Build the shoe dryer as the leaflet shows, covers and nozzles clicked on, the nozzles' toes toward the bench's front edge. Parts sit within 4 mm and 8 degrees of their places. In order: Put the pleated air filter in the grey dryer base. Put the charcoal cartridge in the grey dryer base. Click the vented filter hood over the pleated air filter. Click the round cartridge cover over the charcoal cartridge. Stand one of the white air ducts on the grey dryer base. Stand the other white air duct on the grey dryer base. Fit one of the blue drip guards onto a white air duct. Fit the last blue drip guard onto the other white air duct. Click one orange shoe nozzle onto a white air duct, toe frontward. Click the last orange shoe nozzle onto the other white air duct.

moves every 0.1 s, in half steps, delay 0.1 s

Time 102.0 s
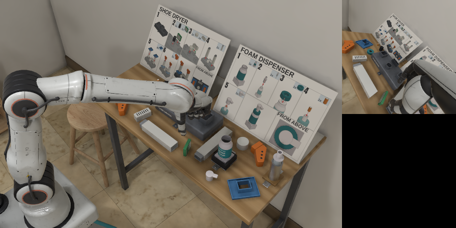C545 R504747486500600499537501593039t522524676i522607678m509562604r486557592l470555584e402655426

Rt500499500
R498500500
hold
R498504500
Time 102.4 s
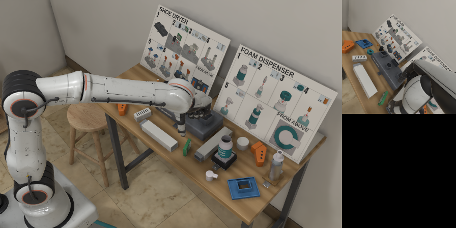C545 R504747486500600500537500593043t522522677i522611678m509562606r486557594l470555585e402654426

R498514498e498516500
R498532498e498534500
R500546500e500544500
R500550500e502544500
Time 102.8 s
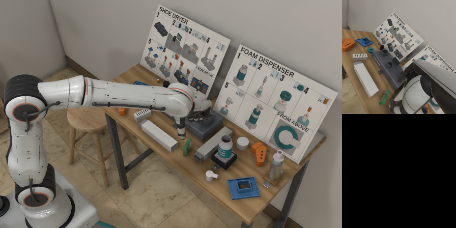C545 R504753486500600500537500593043t522522677i522611678m509562606r486557594l470555585e401658426

R498550500e500542500
R498542498e500540500
R498536498e498538500
R500528498e496540499
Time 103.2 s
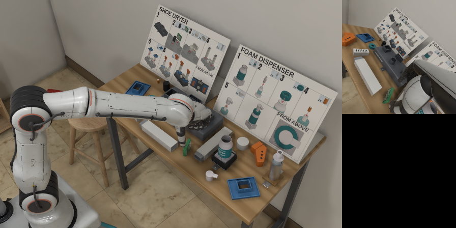C545 R504763486500600500537500593043t522522677i522611678m509562606r486557594l470555585e402667426

R500516500e496530499
hold
hold
R498498500
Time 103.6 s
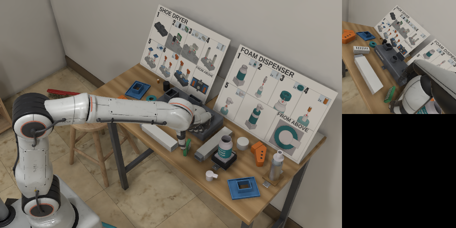C545 R504766486500600500537500593043t522522677i522611678m509562606r486557594l470555585e401674426

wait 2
R498504500
R498512500
R498520500
R498528498
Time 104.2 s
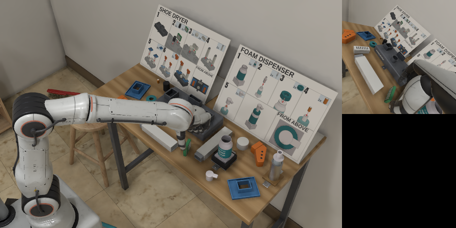C545 R504767486500600500537500593043t522522677i522611678m509562606r486557594l470555585e402673426

R498532498
R500530500
R500520500
R498512500
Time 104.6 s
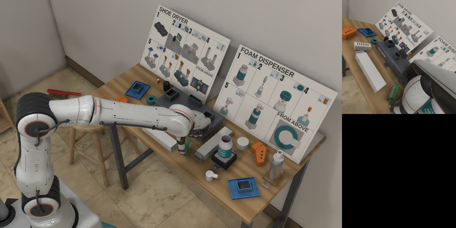C545 R504774486500600500537500593043t522522677i522611678m509562606r486557594l470555585e404674427

R498506498
hold
hold
Rt500502500i500499500
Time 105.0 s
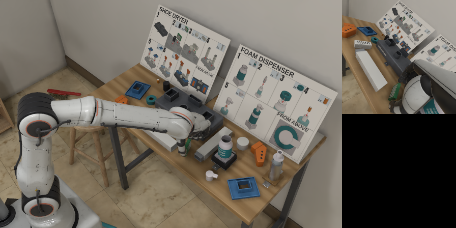C545 R504776486500600500537500593043t522522677i522611678m509562606r486557594l470555585e404674427

Rt500508500i500493500
Rt500513500i500488500
Rt500512500i500488500
Rt500503499i500496499m500500499
Rt500510498i501489498m500500496r500501497l501501497
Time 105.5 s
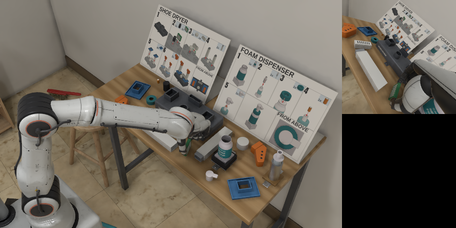C545 R504776486500600500537500593031t521530677i521604679m509562606r486557594l470555585e404674427

Rt501519495i502481495m500499495r500500496l501501496
Rt502522495i502479495m500500495r500500496
Rt502523495i502478495m500500495r500500496l501501496
Rm500500496r500500496
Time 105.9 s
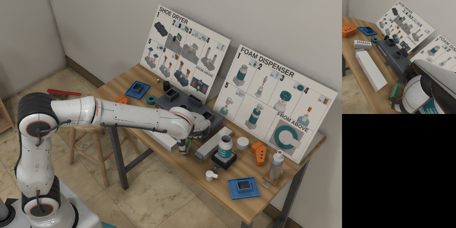C545 R504776486500600500537500593030t521531676i521602678m509562600r486557590l470556581e404674427

Ri503478495m500500496r500501496l501501497
Rm500500496r500501496l500501497
Rm500500496r500501496l500501497
Rm500500496r500501496l500501497
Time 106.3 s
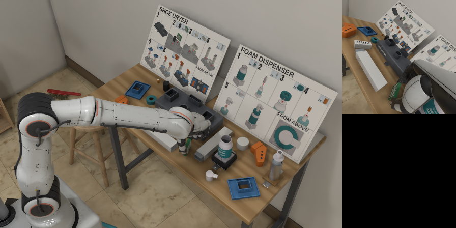C545 R504776486500600500537500593030t521531676i522602678m509562595r486558585l470558577e404674427

Rm500501496r499501496l500501497
hold
R498498500m500502498r499502498l500501498
hold
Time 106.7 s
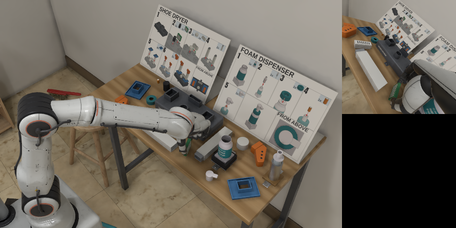C545 R504776486500600500537500593030t521531676i522602678m509563590r486559580l469559573e404674427

hold
R498492498
R498482500
R500468500500504500500
R500458502500508500500
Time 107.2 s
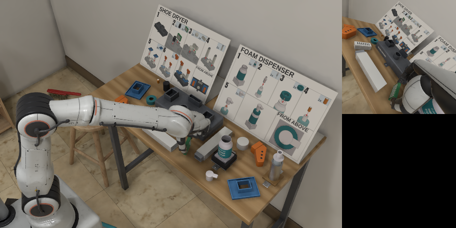C545 R504773486500600500537500593031t521531676i522602678m509564589r485560580l469560572e404674427

R499452508500516500500
R500450512500524500500
R503450517500532500500
R503454519500534500500
